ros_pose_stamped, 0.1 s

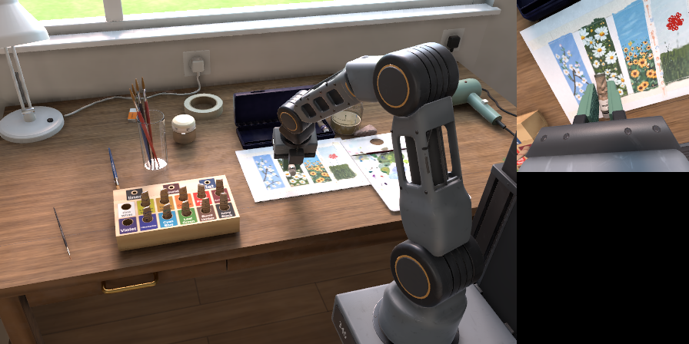R 161 -452 57, -8 -35 -94, -98 18 1, 17. Base. Camera 525 496 794, -23 -76 -61, -96 27 3
pose: {position: {x: 0.1609, y: -0.4521, z: 0.0566}, orientation: {x: 0.629, y: -0.756, z: 0.110, w: 0.142}}
gripper: {position: 0.0170}
base: {forward: 0.0000, left: 0.0000, turn_left: 0.000}

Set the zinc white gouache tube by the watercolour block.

pose: {position: {x: 0.1925, y: -0.4009, z: 0.0475}, orientation: {x: 0.658, y: -0.732, z: 0.116, w: 0.134}}
gripper: {position: 0.0101}
